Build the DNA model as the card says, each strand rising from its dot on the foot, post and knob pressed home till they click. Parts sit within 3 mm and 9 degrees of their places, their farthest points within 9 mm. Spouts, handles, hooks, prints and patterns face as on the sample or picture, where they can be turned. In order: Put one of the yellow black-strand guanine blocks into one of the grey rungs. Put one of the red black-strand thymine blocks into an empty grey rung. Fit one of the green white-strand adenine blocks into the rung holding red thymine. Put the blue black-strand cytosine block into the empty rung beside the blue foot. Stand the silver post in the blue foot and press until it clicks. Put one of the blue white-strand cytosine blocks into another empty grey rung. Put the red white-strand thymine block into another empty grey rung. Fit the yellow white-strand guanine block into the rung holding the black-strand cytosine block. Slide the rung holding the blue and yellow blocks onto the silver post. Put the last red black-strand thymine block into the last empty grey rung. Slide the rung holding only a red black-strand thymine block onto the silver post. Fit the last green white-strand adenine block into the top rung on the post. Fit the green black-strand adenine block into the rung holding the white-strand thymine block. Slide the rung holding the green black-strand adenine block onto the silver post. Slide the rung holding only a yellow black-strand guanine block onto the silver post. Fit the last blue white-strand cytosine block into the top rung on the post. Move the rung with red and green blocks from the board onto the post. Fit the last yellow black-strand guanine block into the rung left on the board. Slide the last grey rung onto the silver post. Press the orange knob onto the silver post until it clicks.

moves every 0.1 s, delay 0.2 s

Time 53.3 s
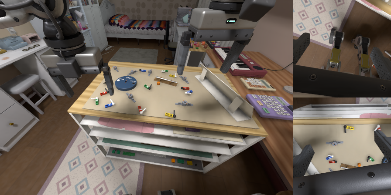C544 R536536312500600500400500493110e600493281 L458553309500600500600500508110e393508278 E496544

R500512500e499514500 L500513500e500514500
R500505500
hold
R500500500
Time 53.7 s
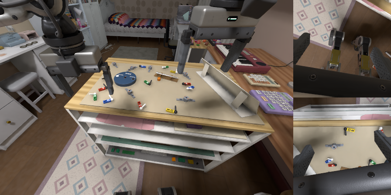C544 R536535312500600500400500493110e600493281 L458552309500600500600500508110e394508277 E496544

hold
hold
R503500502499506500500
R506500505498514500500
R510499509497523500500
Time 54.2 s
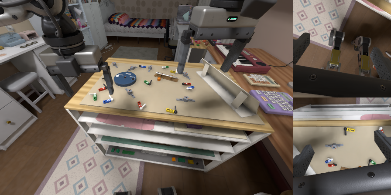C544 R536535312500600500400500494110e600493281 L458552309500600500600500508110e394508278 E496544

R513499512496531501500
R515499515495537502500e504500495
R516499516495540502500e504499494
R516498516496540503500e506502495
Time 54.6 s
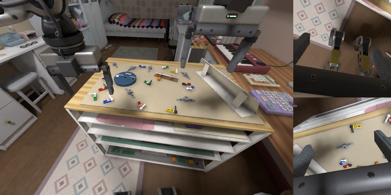C544 R541534316498600495406500533110e602493280 L458552309500600500600500508110e394508278 E496544

R515498516496540504500e507503495 L500500500
R516499517496540504500e507502494
R515499518497540504500
R515498518499540505500
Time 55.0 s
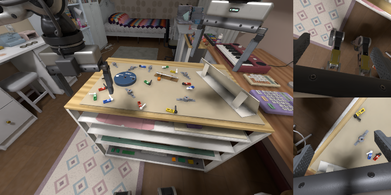C544 R548534324488599492442500582110e605494278 L458552309500600500600500508110e393508278 E496544

R516498518499540505500
R516498519500540505500e509502490
R516498520501540505500e508501489
R517498520502541505500e508502490
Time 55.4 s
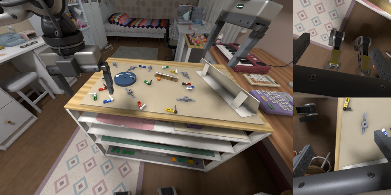C544 R555533332478597500500500600110e609496274 L457552309500600500600500508110e393508277 E496544

R517498520502541505500e508502490
R517498520503540505500e507500490
R518499520504540504500e505499491
R519498520505540503500e503498493
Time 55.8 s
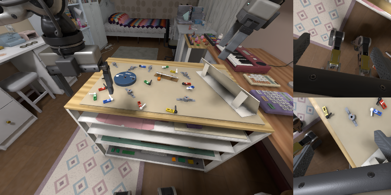C544 R563532341475595518559500581110e612496270 L458552309500600500600500508110e393508277 E496544

R520498520505540503500e502500497
R520498519505540502500e500501501
R521498519505541501500e496497503
R521498519506541500500e493496507
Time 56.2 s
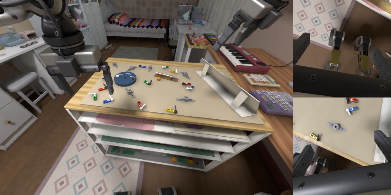C544 R571531349487592536595500533110e613496268 L458552309500600500600500508110e393508278 E496544

R522498518506540499500e491495510
R522498517505540499500
R522498516505541498500e482492517
R522498515505541497500e479495522
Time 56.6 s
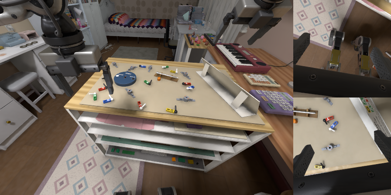C544 R581530357513589544596500472110e608493273 L458552309500600500600500508110e393508278 E496544

R522498514505540496500
R521498513504538496500
R518498511503535496500
R513498508502526496500
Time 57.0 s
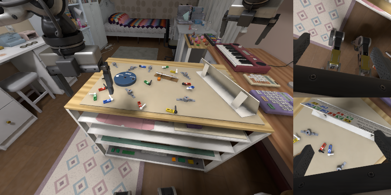C544 R591530364542585533562500422110e597491283 L458552309500600500600500508110e393508278 E496544

R508499505501517497500
R505499502501509499500
hold
hold
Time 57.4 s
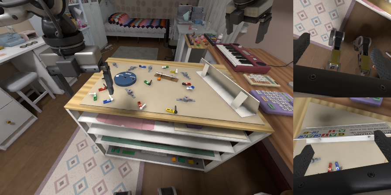C544 R596529367555582517530500405110e589492290 L458552309500600500600500508110e394508277 E496544

hold
R491504500499502504500
R480508500497504509500
R465513499496507515500
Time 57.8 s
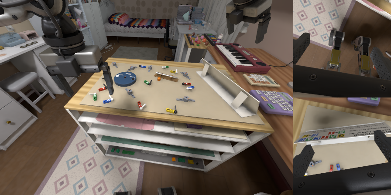C544 R595529367553583516528500404110e588492290 L458552309500600500600500508110e393508278 E496544

R453517499496511520500
R443520500496513524500
R438522500496514527500
R436522500497514528500
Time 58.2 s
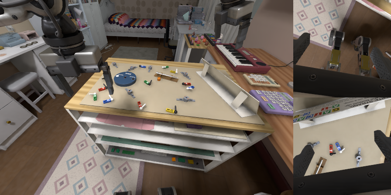C544 R575536367529596505513501401110e580496296 L458552309500600500600500508110e393508278 E496544

R436521501499514528500
R436519502502514529500
R437518503503515528500e513513499
R442516504504514526500
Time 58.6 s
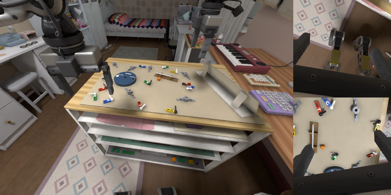C544 R547546367487599501491500400110e579503300 L458552309500600500600500508110e394508277 E496544

R448515504504512523500
R461510503504509518500
R475506502504506512500
R488503501503503506500
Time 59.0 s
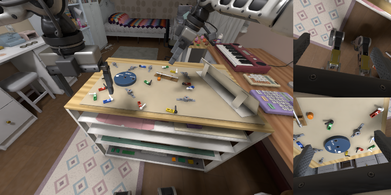C544 R524552369456589512473499404110e584509300 L458552309500600500600500508110e393508277 E496544

hold
hold
R500500500
hold
R500502499500496500460
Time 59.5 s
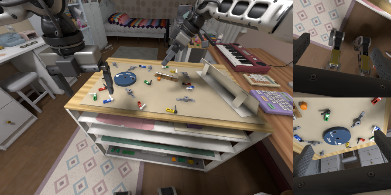C544 R521552369452586515471500404110e585510300 L458552309500600500600500508110e393508277 E496544

R500504496500491499460
R501508491499483497460
R502511486499474495463
R503514484500468494500
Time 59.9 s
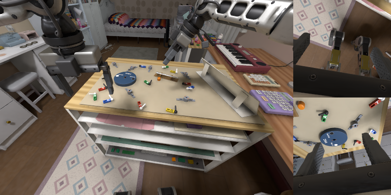C544 R521554367452587508485500401053e584511301 L458552309500600500600500508110e393508278 E496544

R503517482501464494500
R504517481502462494500
R505517482503461494500
R505517483504461494500
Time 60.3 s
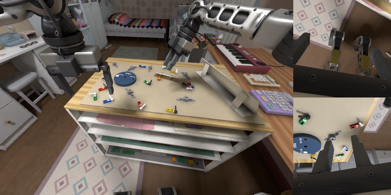C544 R523561359462591485537500407033e578515304 L458552309500600500600500508110e393508277 E496544

R505518483504461495500
R506517484505462496500
R505516485506462496500
R505516485507461497500
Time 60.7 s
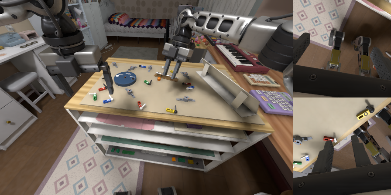C544 R525569352482595475583501444033e574517305 L458552309500600500600500508110e394508277 E496544

R505517486507461498500
R505517487506462499500e508499497
R504517487506462500500
R503516487507462501500
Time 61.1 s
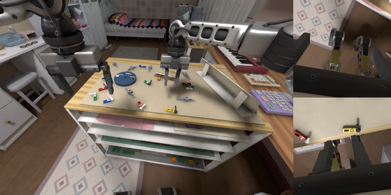C544 R527576346499598479600500500033e577517305 L458552309500600500600500508110e393508277 E496544

R503516487507462502500
R502516487506462503500
R501517487505461504500
R501516488504463505500
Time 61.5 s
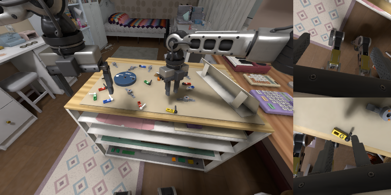C544 R529584340506599491583500555033e583519302 L458552309500600500600500508110e393508277 E496544

R501514488504466505500
R500512490503472504500
R500508493501479503500
R500505496500488502500
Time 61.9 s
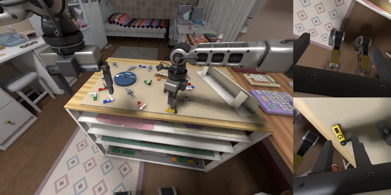C544 R529590335501600500545500589033e590522300 L457552309500600500600500508110e393508278 E496544

R500502498500496501500
hold
R500500500500500500500
hold
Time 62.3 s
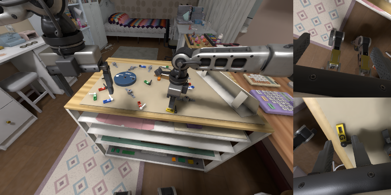C544 R529591334500600500535500594033e591523299 L457552309500600500600500508110e394508277 E496544

R500505500
R499514499500501500500e497503502
R499520499
R500522500
R501521500
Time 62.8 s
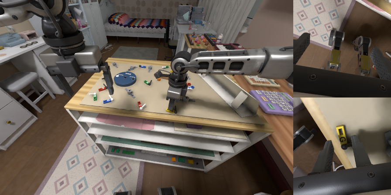C544 R528597333500600500535500593033e590526300 L458553309500600500600500508110e393508278 E496544

R500516500
R499510499
hold
R500501500
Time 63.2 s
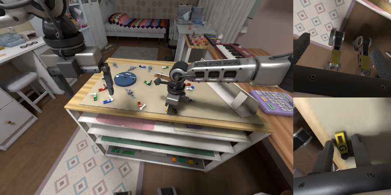C544 R529604333500600500536500593033e590529300 L458553309500600500600500508110e393508278 E496544

hold
hold
R500500500500500499477
hold
hold
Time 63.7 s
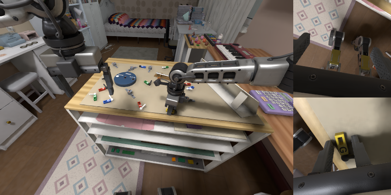C544 R529605333500600500536500593024e589529300 L457553309500600500600500508110e393508278 E496544

hold
R500495500
R500486500500500500495
R507478504500499500500
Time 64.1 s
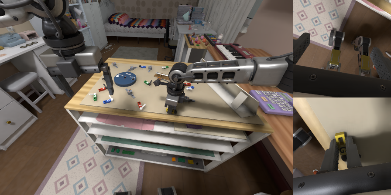C544 R529604333500600500536500593014e589529300 L457553309500600500600500508110e393508277 E496544

R520473511500496500500
R535478519500492500500
R547490526500489500500
R551498528500489500500
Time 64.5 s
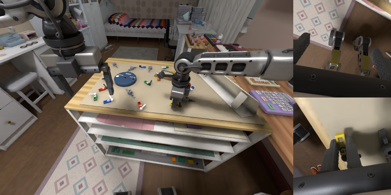C544 R537594338500600500529500596014e595525297 L458553309500600500600500508110e393508278 E496544

R550501527500489500500
R541501522500490499500
R529501515500493499500
R517500509500496500500
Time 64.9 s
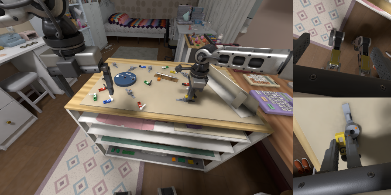C544 R558593349500600500514500599014e601526293 L457553309500600500600500508110e393508278 E496544

R507500504
hold
hold
hold
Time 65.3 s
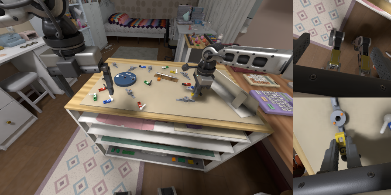C544 R563594352500600500510500599014e601526292 L457553309500600500600500508110e393508278 E496544

hold
R499511501500500499500
R499521501e496504503 Le500500499
R499520500
R500512500501500500500
R500510500
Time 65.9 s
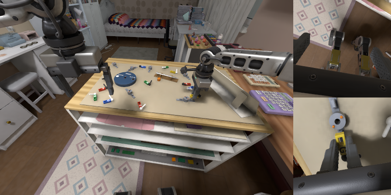C544 R562599352501600500510500599014e600527293 L458552309500600500600500508110e394508277 E496544

R500510500
hold
R500501500
hold
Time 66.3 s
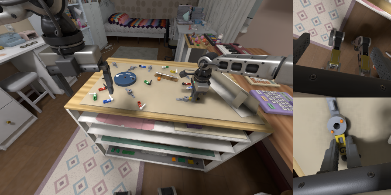C544 R562603352501600500510500599014e600529293 L458552309500600500600500508110e394507277 E496544

hold
R500500500500500500519
hold
hold
hold
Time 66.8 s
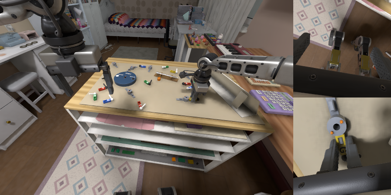C544 R562603352501600500510500599033e600529293 L458552309500600500600500508110e394507277 E496544

R500499500
R500494500
R500486500
R500478500
R500473500
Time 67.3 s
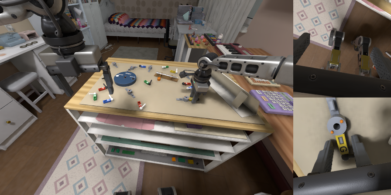C544 R562601352501600500510500599033e600527293 L458552309500600500600500508110e394507277 E496544

R500476500
R500483500
R500492500
R500498500
